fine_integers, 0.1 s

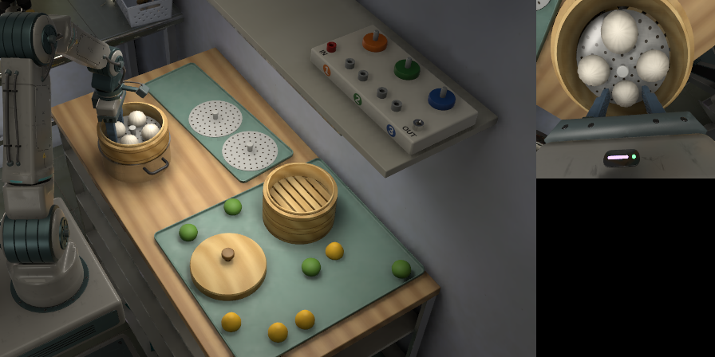R 376 357 109, 0 1 -100, -61 -79 0, 57. Base. Camera -55 -1014 1442, 37 56 -74, 85 -53 2
37594,35667,10906,-29697,10076,101,5716,0,0,0

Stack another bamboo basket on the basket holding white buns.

38115,35005,14120,-29710,10009,94,5716,4,1,-1
